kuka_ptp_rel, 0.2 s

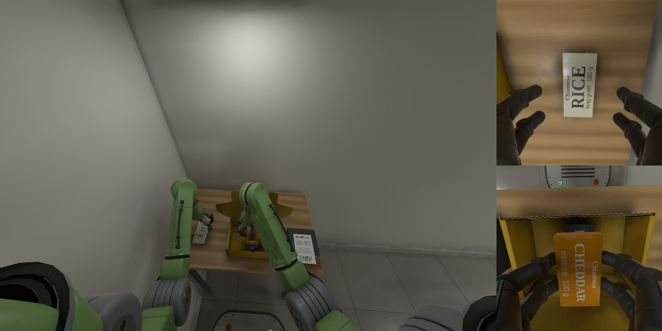R joints -31 -14 59 68 118 150 58, 425 5 981, 0 0 -100, -1 100 0, 46, tips 18 -31 146, 18 31 146, -18 31 146, -18 -31 146. L joints 8 -17 53 73 56 -142 -45, 459 252 945, 0 -1 -100, 4 100 -1, 89, tips 18 53 147, 18 -53 147, -18 -52 147, -18 53 147. Torso joints 814. Base. Camera 115 6 1665, 72 4 -70, 6 -100 0

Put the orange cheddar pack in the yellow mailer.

R: PTP_REL {A1 0.04, A2 0.09, A3 -0.26, A4 0.09, A5 0.15, A6 -0.19, A7 0.11}
R: GRIP(31.2)
L: GRIP(89.7)
